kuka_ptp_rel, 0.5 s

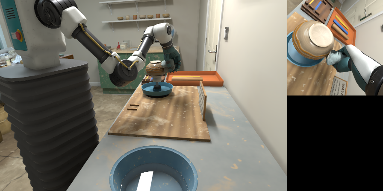R joints 19 33 107 29 -96 -9, 471 -403 171, -14 -23 -96, 96 21 -19, 0, tips 17 46 121, 22 59 125, 4 55 125, -13 51 122, -28 54 109. Torso joints 449. Base. Camera -406 -890 412, 73 58 -36, 60 -80 -5

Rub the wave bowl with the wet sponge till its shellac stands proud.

PTP_REL {A1 5.69, A2 -5.26, A3 -3.84, A4 -5.52, A5 -0.85, A6 -7.51}
